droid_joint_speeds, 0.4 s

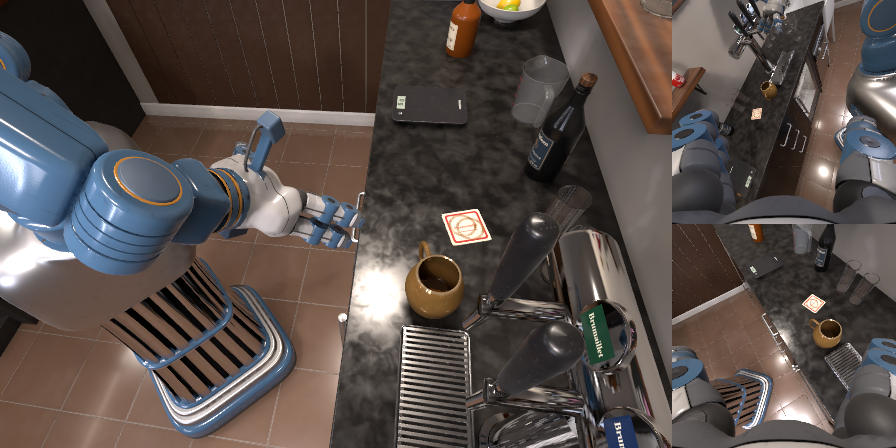R joints 42 -8 -22 118 47 58 -14, 303 -462 1356, 72 26 -64, 23 -96 -14, 115, tips 0 -88 104, 15 85 109, -15 85 109. L joints -9 7 -5 97 38 82 -36, 390 64 1504, -10 -84 -54, -85 35 -38, 115, tips 0 72 116, 15 -71 117, -15 -71 117. Torso joints 409. Camera 177 -756 1715, 30 50 -81, 80 -59 -6

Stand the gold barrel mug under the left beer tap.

[-0.03, 0.64, -0.02, -0.18, 0.48, -0.32, -0.48, 0.00, 0.000, 0.000, 0.000, 0.000, 0.000, 0.000, 0.000, 0.000, 0.000, 0.00, 0.00, 0.00, 0.00, 0.00, 0.00, 0.00, 0.00, 0.000, 0.000, 0.000, 0.000, 0.000, 0.000, 0.000, 0.000, 0.000, 0.000]
